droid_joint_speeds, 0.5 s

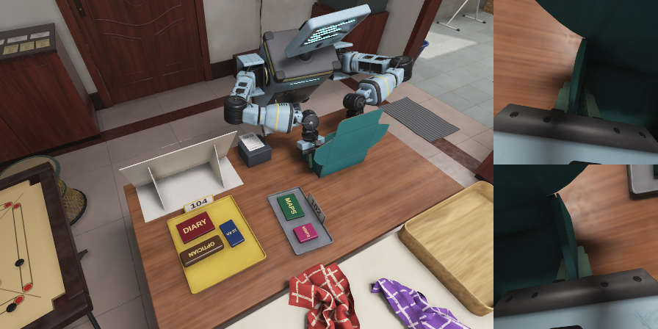R joints 133 34 -97 104 75 -76 66, 587 -129 22, 36 4 -93, 11 -99 0, 9. L joints 143 26 -105 106 80 -78 88, 563 94 43, 37 5 -93, 11 -99 0, 21. Torso joints 251. Base. Camera 1304 -646 916, -66 20 -73, 30 95 -2

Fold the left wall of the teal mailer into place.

[0.00, 0.00, 0.00, 0.00, 0.00, 0.00, 0.00, 0.94, -0.08, 0.02, -0.04, 0.03, -0.11, 0.05, 0.05, 0.93, 0.000, 0.000, 0.000, 0.000]
